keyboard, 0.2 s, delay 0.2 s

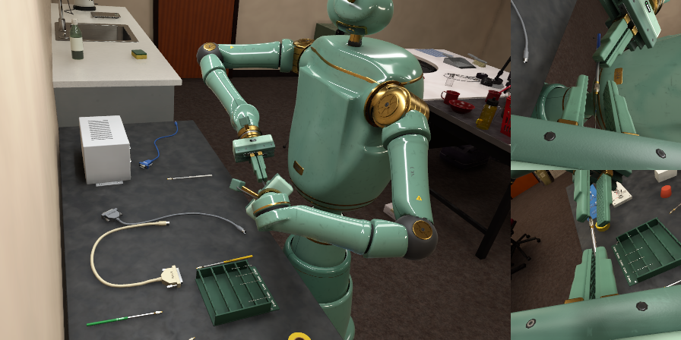R 81 555 966, 28 41 -87, -96 18 -22, 2. L 91 550 895, 0 32 95, 59 -76 26, 20. Camera 816, 6 49 87, 99 -11 0

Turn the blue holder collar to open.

R> x2 L> d1 w3 q1
